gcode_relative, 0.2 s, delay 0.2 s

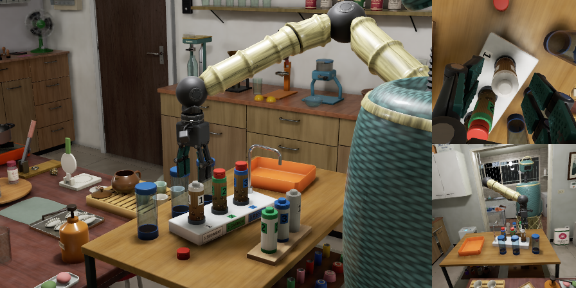R 704 86 1092, -1 0 -100, 95 30 -1, 61. Base. Camera -453 936 1616, 74 -60 -29, -63 -78 -1

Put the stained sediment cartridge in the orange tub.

G91 G1 X0.3 Y-1.1 Z-0.6
